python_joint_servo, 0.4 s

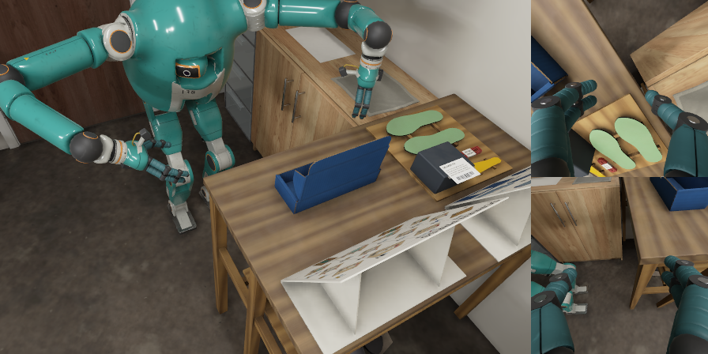R joints 55 94 -35 106 148 -57 12, 466 -226 916, 6 85 -53, 100 -7 0, 116, tips 0 -67 146, 12 66 147, -12 66 147. L joints 97 79 -50 87 93 -104 -7, 555 351 964, 4 -1 -100, -77 64 -3, 65, tips 0 44 146, 12 -37 146, -12 -39 146. Torso joints 385. Base. Camera 1224 -446 1716, -55 38 -74, 51 86 7
right.servo_j([0.960, 1.634, -0.609, 1.853, 2.586, -0.993, 0.201])
right.gripper.move(0.116)
right.move_thumb(0.000, -0.067, 0.146)
right.move_index(0.012, 0.066, 0.147)
right.move_middle(-0.012, 0.066, 0.147)
left.servo_j([1.701, 1.371, -0.864, 1.526, 1.621, -1.817, -0.120])
left.gripper.move(0.065)
left.move_thumb(0.000, 0.044, 0.146)
left.move_index(0.012, -0.037, 0.146)
left.move_middle(-0.012, -0.039, 0.146)
torso.move(0.385)
base.move(0.000, 0.000, 0.000)

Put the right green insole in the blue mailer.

right.servo_j([0.961, 1.634, -0.609, 1.853, 2.585, -0.993, 0.202])
left.servo_j([1.504, 1.700, -0.790, 1.645, 1.792, -1.739, 0.054])
left.gripper.move(0.067)
left.move_thumb(0.000, 0.043, 0.145)
left.move_index(0.012, -0.041, 0.147)
left.move_middle(-0.012, -0.042, 0.147)
